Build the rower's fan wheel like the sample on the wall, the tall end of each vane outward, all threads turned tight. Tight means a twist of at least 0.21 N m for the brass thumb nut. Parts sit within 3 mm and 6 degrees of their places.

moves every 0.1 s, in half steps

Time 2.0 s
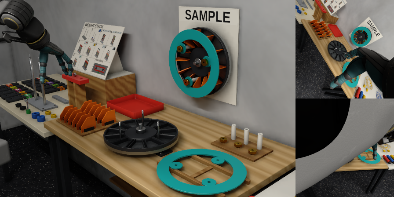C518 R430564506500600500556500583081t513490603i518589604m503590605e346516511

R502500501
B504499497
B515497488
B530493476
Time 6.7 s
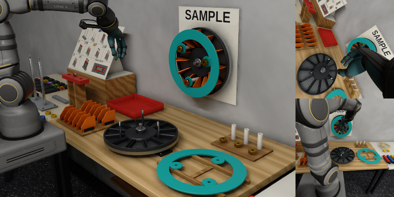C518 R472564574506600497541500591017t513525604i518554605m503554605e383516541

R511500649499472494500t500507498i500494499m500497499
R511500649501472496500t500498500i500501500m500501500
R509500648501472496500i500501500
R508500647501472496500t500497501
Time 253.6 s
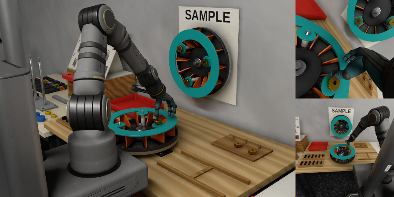C518 R513627579500600500569500572045t526513603i518570605m503571605e464527511

R505502463t486503501
R491502466t486496501
R479504474t487490501
R469504485t489484501
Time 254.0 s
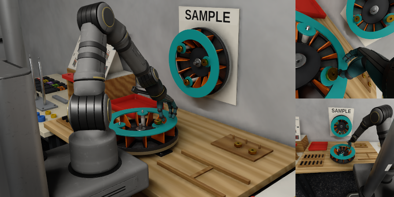C518 R513627574500600500569500573036t508522603i518570605m503571605e463525509

R465504499t495481501
R468502512t501481500
R475502527t505486500
R490500534t509493500
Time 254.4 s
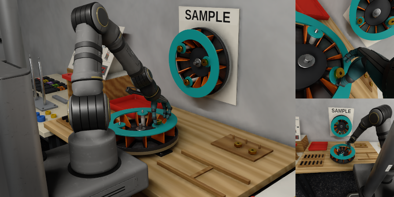C518 R507628576500600500568500573058t505500603i518570605m503571605e459525509

R507500536t509499501
R523500530t508503501
R535500520t506506501
R542500506t502509501
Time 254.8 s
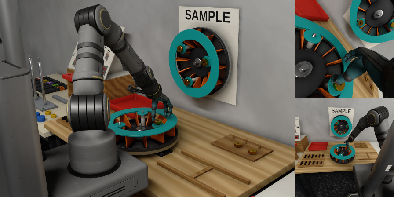C518 R509628580500600500568500573059t517499604i518570605m503571605e461527512

R543498490t499509500
R535500473t495509500
R525500462t494507500
R510502456t491503500
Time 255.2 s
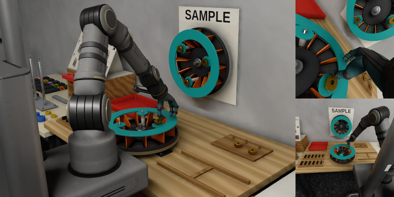C518 R515627578500600500569500572043t522515604i518570605m503571605e465527511

R493502457t490497500
R477504466t487493501
R464502474t488488501
R453502476t491482501
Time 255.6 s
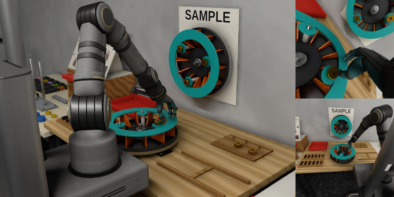C518 R512627573500600500569500573035t507522603i518570605m503571605e463525509

R448500478t496479501
R457502481t501475501
R468502486t506470501
Rt508490500
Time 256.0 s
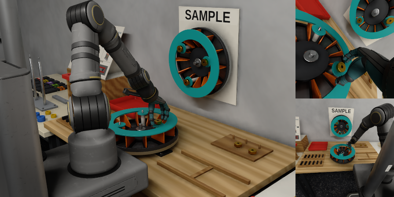C518 R505628571500600500568500573056t506502604i518570605m503571605e457524507

Rt507504500
Rt505509501
hold
R505500503
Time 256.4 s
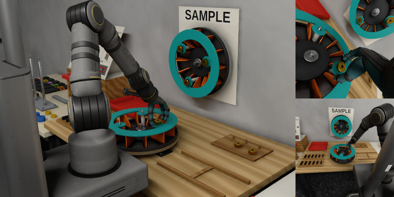C518 R505628571500600500568500573051t512507604i518570605m503571605e456524507

R514500512t500502500
R516500523t500501500
R512500532
R506500538
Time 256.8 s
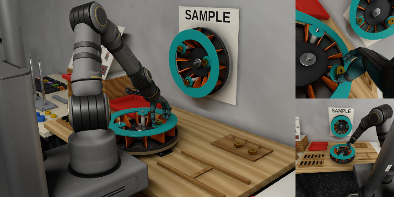C518 R507628574500600500568500573053t512505604i518570605m503571605e458525509

R507500540
R516500537t501505500
R531500530t500508500
R539498514t498509500
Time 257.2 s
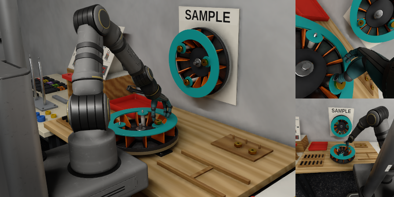C518 R509628581500600500568500573053t516505604i518570605m503571605e460527512

R543498497t497508500
R539498480t494507500
R531500468t493503500
R514500461t494499500
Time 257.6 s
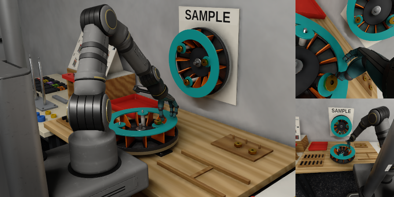C518 R515628578500600500569500573045t512513604i518570605m503571605e465527512

R498500460t496497500
R483500467t499496500
R472500477t501495500
R461498484t503495500
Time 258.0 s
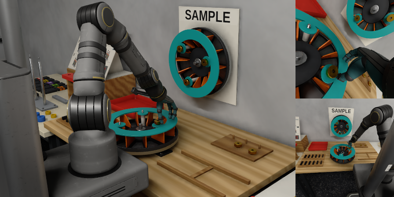C518 R512628573500600500568500573047t508511604i518570605m503571605e463525509

R451498484t504494500
R454498486t505496500
R471498490
Rt501501500
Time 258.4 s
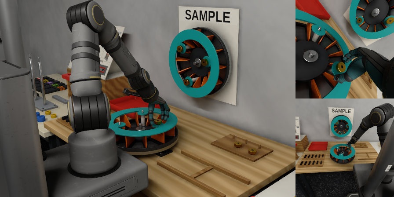C518 R505628571500600500568500573052t513506604i518570605m503571605e457524507

hold
hold
R500500500t500504500i500497500m500497500
R499500502t500506500i500494500m500495500
Rt500506500
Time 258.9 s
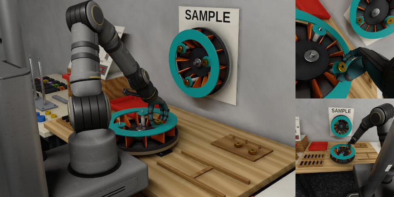C518 R505628571500600500568500573043t513511604i518567605m503567605e456524507

R500500500t500505500i500495500m500495500
Rt500504500i500495500m500495500
Rt500504500m500495500
Rt500504500i500496500m500495500
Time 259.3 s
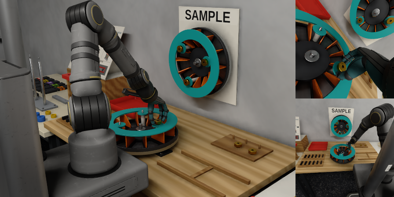C518 R505628571500600500568500573033t513516604i518561605m503562605e456524507

Ri500496500m500495500
Rt499504500i500496500m500495500
Ri500496500m500495500
R501500498t500504500i500501500m500501500
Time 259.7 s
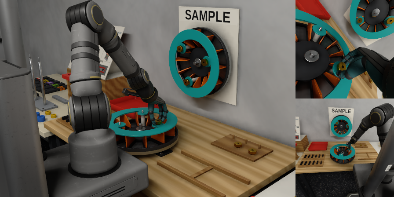C518 R505628571500600500568500573026t513519604i518558605m503557605e456524507

R501500498500504500500t500499500i500499500m500499500
R501502498500518500500t501511497i500492498m500496498
R501502498500538500500t502522493i499484495m500491497
R501500498500552500500t503530489i499480493m501489496e429530528
